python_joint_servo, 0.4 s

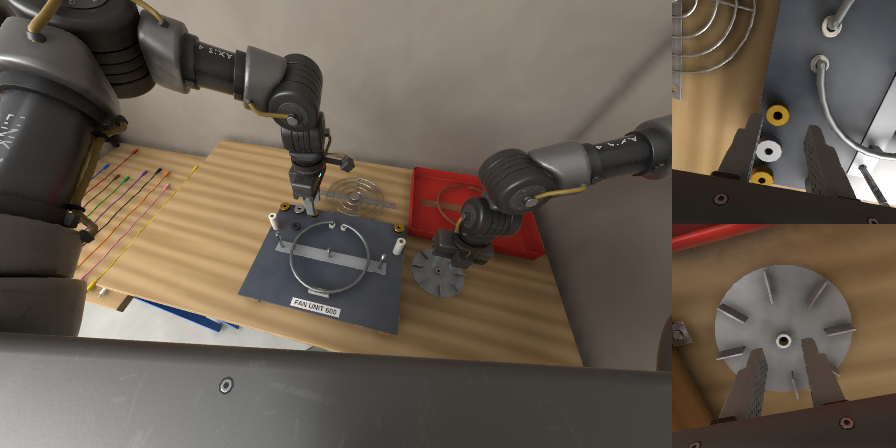R joints 103 37 -125 133 -63 -10 11, 381 -263 46, 0 0 -100, -18 -98 0, 32. L joints 110 10 -114 102 -66 15 81, 499 83 130, 0 0 -100, -98 18 0, 38. Torso joints 748. Base. Head 3 55. Camera 122 4 583, 57 3 -82, 5 -100 0
right.servo_j([1.806, 0.652, -2.178, 2.325, -1.103, -0.166, 0.190])
right.gripper.move(0.032)
left.servo_j([1.913, 0.167, -1.996, 1.776, -1.148, 0.261, 1.413])
left.gripper.move(0.038)
torso.move(0.748)
base.move(0.000, 0.000, 0.000)
head.move(0.052, 0.962)

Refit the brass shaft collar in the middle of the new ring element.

right.servo_j([1.806, 0.651, -2.178, 2.324, -1.103, -0.165, 0.190])
right.gripper.move(0.031)
left.servo_j([1.908, 0.167, -2.003, 1.757, -1.146, 0.257, 1.394])
